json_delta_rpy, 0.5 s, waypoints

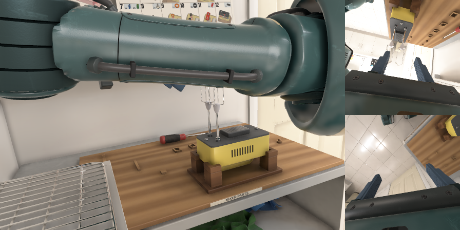R 416 -27 1236, 0 0 -100, 0 100 0, 110. L 271 444 1148, 38 -66 -65, 87 49 0, 60. Base. Camera -270 352 1213, 95 18 -25, 16 -98 -9

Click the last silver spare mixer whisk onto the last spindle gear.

{"done": true}
